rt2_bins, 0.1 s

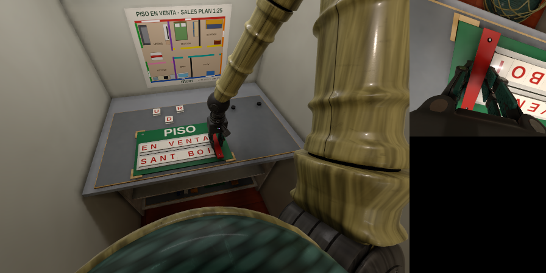R 551 -295 54, -1 -1 -100, 22 98 -1, 30. Head -25 48. Camera 121 -34 647, 61 -28 -74, -42 -91 0

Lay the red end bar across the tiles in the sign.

0 128 128 126 128 128 127 201 128 128
